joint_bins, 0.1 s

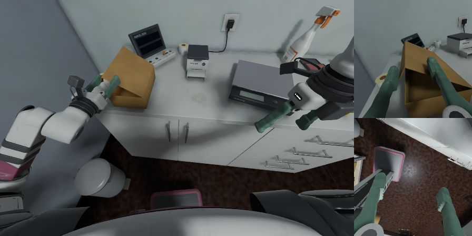R joints 7 131 125 -51 74 -151, 269 -288 157, 0 0 -100, 0 -100 0, 100. L joints 13 53 132 -155 43 39, 506 221 143, 97 -25 -2, -25 -97 6, 55. Torso joints 685. Camera 120 -5 423, 58 -4 -81, -7 -100 0

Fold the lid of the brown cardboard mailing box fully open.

128 128 128 128 128 128 255 135 127 132 130 139 115 120 128
